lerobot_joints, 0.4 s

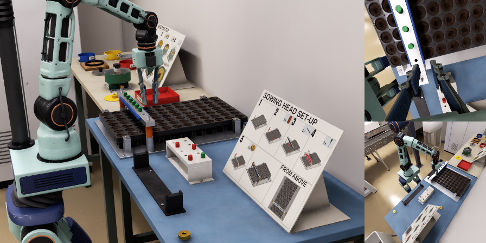R joints -15 6 12 112 -1 62 -64, 385 174 1065, 0 0 -100, 100 1 0, 27. Torso joints 349. Base. Camera -147 -1669 1656, 31 89 -34, 94 -35 -4
{"j1.pos": -14.8, "j2.pos": 5.7, "j3.pos": 11.8, "j4.pos": 112.4, "j5.pos": -1.2, "j6.pos": 61.8, "j7.pos": -63.5, "grip.pos": 19, "t1.pos": 349.2, "forward.pos": 0.0, "left.pos": 0.0, "turn_left.pos": 0.0}

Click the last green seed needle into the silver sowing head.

{"j1.pos": -6.2, "j2.pos": 7.7, "j3.pos": 5.9, "j4.pos": 111.2, "j5.pos": -0.9, "j6.pos": 60.9, "j7.pos": -78.1, "grip.pos": 19, "t1.pos": 349.2, "forward.pos": -0.1, "left.pos": -0.1, "turn_left.pos": 0.0}
